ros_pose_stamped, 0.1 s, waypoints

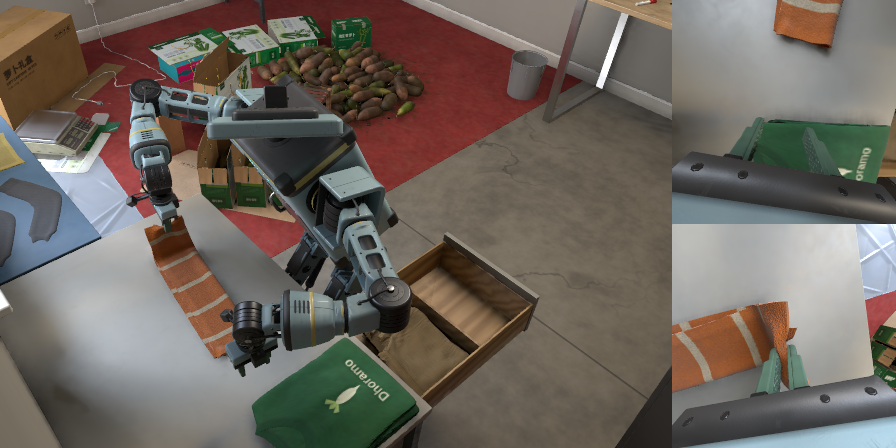R 406 -203 284, 0 -12 -99, -2 -99 12, 11. L 423 414 320, -6 -15 -99, -100 2 6, 55. Base. Camera 741 1213 1558, -42 -61 -68, -83 55 2
right_pose: {position: {x: 0.4058, y: -0.2034, z: 0.2845}, orientation: {x: 0.998, y: -0.008, z: 0.001, w: 0.058}}
right_gripper: {position: 0.0107}
left_pose: {position: {x: 0.4232, y: 0.4139, z: 0.3196}, orientation: {x: 0.699, y: -0.711, z: 0.032, w: 0.073}}
left_gripper: {position: 0.0547}
base: {forward: 0.0000, left: 0.0000, turn_left: 0.000}

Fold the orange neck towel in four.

right_pose: {position: {x: 0.4049, y: -0.1994, z: 0.2890}, orientation: {x: 0.998, y: -0.009, z: 0.001, w: 0.065}}
right_gripper: {position: 0.0061}
left_pose: {position: {x: 0.4235, y: 0.4131, z: 0.3194}, orientation: {x: 0.699, y: -0.711, z: 0.030, w: 0.069}}
base: {forward: 0.0001, left: -0.0005, turn_left: 0.000}
